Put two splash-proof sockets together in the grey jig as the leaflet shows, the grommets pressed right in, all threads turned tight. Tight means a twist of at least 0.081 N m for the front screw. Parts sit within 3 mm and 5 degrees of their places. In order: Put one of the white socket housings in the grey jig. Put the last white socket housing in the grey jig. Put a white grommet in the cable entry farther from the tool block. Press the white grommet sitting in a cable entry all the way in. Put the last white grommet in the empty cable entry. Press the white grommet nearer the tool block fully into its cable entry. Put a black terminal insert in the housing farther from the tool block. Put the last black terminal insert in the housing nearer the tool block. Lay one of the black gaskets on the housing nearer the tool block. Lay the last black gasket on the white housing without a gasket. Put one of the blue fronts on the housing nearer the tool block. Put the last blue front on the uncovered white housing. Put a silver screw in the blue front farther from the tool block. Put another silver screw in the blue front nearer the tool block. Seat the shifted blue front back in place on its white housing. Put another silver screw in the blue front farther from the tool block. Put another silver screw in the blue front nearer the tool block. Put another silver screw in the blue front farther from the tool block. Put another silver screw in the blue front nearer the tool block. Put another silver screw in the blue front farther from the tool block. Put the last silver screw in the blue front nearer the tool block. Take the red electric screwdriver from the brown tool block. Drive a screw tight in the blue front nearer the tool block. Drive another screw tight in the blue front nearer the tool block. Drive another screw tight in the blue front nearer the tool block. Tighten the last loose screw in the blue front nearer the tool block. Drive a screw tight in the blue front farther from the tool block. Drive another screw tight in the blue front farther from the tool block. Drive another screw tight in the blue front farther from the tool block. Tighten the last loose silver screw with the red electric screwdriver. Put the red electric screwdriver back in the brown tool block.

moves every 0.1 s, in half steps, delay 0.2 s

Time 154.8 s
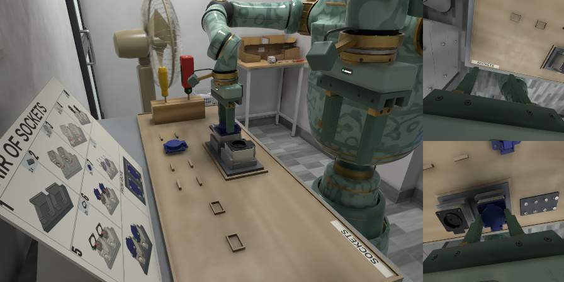C526 R508579430502600500467500594045e505505499 L547548338500600500469500595062e611507309

hold
hold
hold
R500502500500500500510
R500502500500500500508
hold
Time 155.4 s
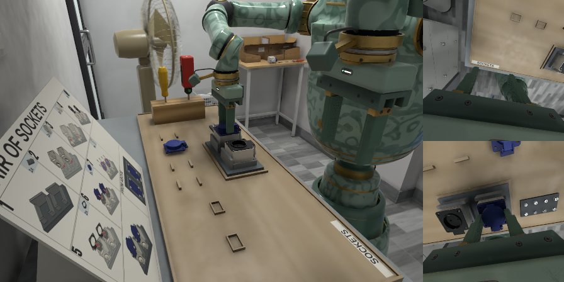C526 R508579430501600500467500594055e505505499 L547548338500600500469500595062e611507309

hold
R500490500
R500474500
R484464501
R452468505
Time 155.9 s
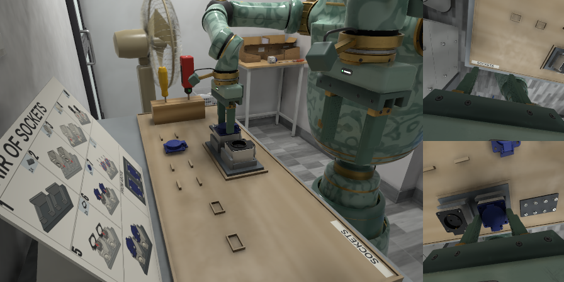C526 R507577429501600500467500594053e505504499 L547548338500600500469500595062e611507309

R422478506500502500500
R407490504
R405498503
R405502503
R411508504498502502500
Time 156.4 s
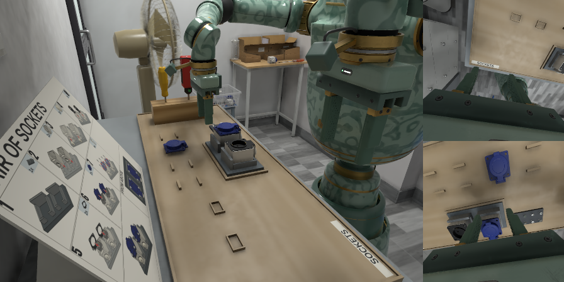C526 R488572430501600500468500595053e506502498 L547548338500600500469500595062e611507309

R422518506
R444532504
R468546502
R486550499
R496546501
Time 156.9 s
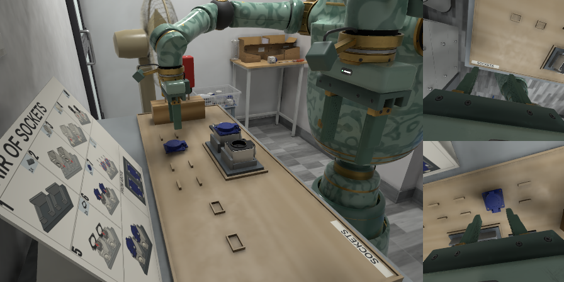C526 R470579431501600500469500595053e506507492 L547548338500600500469500595062e611507309

R500532500
hold
R502502500
hold
hold
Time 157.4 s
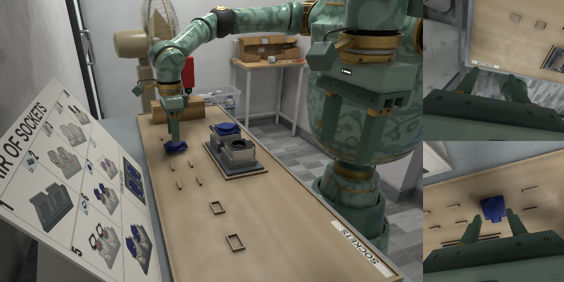C526 R470586431500600500469500595053e506511491 L547548338500600500469500595062e611507309

R498516500
R496532501500502500500
R498536502
R500526502
R500514500
